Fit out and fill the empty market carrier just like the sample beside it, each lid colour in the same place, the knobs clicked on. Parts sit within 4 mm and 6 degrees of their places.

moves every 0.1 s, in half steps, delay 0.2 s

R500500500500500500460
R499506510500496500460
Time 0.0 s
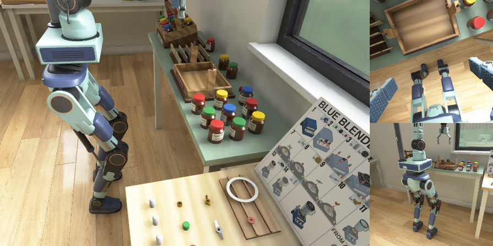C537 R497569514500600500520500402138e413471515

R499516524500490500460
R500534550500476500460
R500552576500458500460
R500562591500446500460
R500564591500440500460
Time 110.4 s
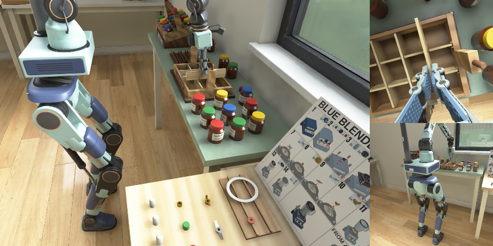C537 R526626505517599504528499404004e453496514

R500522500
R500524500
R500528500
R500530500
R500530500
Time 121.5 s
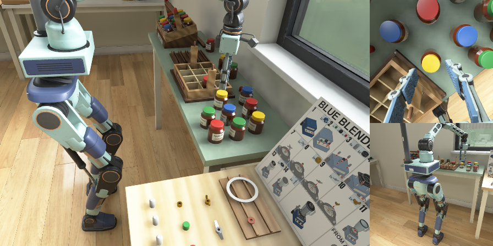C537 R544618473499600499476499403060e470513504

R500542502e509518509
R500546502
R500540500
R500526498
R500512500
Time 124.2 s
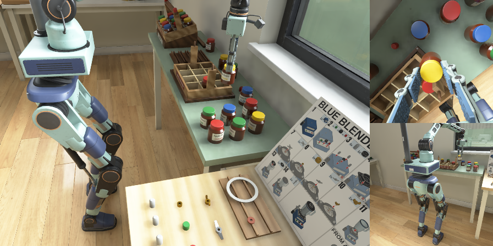C537 R548605492500600499476499403042e465510514

R493518529
R497516510
hold
hold
hold
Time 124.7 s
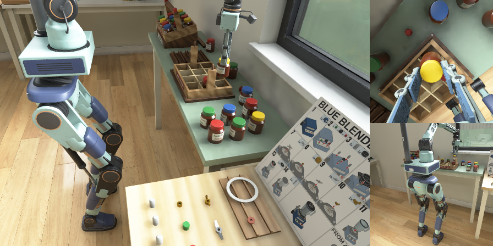C537 R546608503500600499476499403042e464510518

R500516500
R500534500
R500544500
R500542500500500498500
R498534500
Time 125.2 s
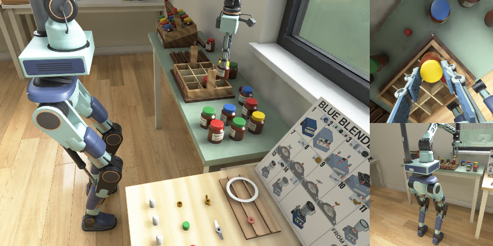C537 R546614502500600499476499403042e465512518

R500526500
R500530500
R500540500
R498536500e511522509
R500528500e507518507
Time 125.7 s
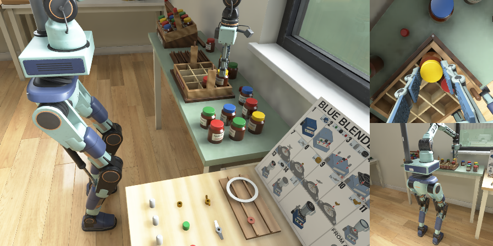C537 R546623502501600499476499403042e468516519

R500514502
hold
hold
R498502500500502500517
hold
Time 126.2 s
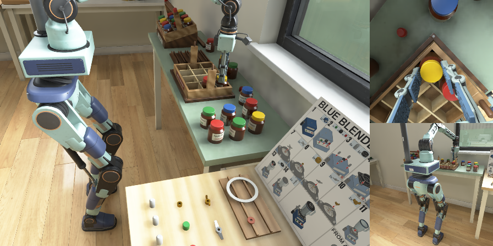C537 R546628503501600499476500403042e468518520

hold
hold
hold
hold
R502492500
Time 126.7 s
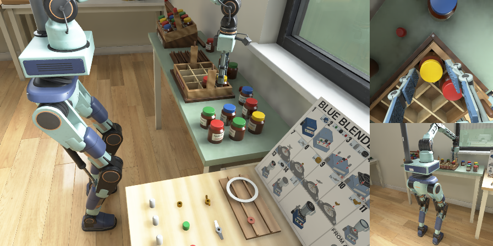C537 R546628503501600499475500403060e468518520

R502476500
R501458488
R499446470
R500454438
R503472407
R504490385
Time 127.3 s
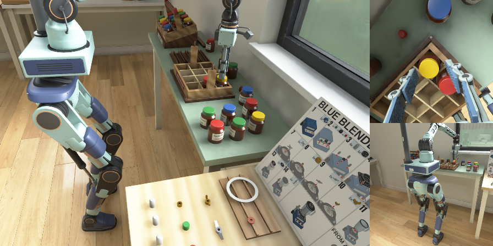C537 R546618496502600499475499403060e467513516

R504498379
R502500377e524514439
R502500381
R503500389
R502500405
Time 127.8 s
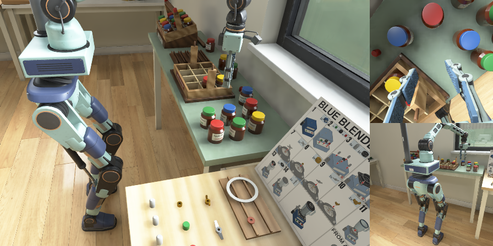C537 R547616467501600500475500403059e472515499

R501504432
R502512460
R502512482
R502506496
hold
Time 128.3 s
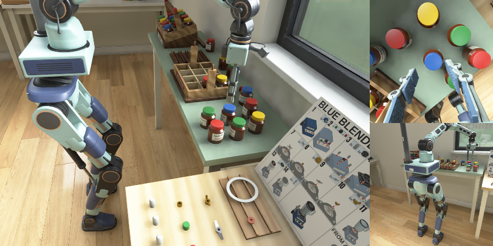C537 R548618448501600500475500403060e475519489

hold
R500512500
R500528498500498500500
R500542498
R500546500
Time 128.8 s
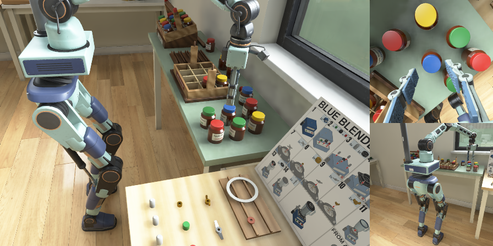C537 R548622447501600499476500403059e475520489

R500540500
R500526500
R500512500
hold
hold
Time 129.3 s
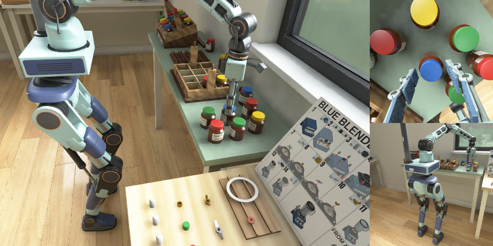C537 R548630447501600499476500403060e477524488

hold
R500500500500500500470
hold
hold
hold
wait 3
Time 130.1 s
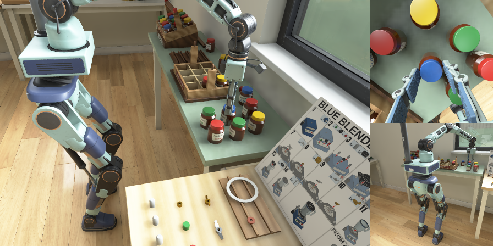C537 R548630447501600499476500403043e477524488

hold
R500496500
R500484500
R498464502e493486511
R491434509
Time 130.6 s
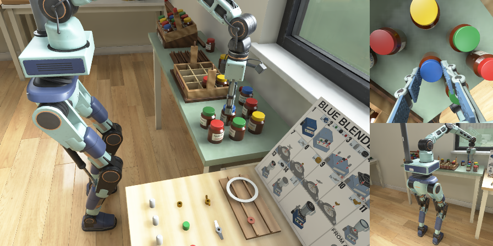C537 R547628447501600499476500403043e477523488

R478408516
R457406533
R439418550
R428440568
R424456578
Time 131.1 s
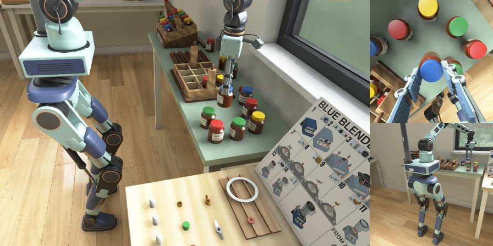C537 R539608454502600499476500403043e467506496

R427474590e433442557
R434484597
R446494606
R457502609
R469518590
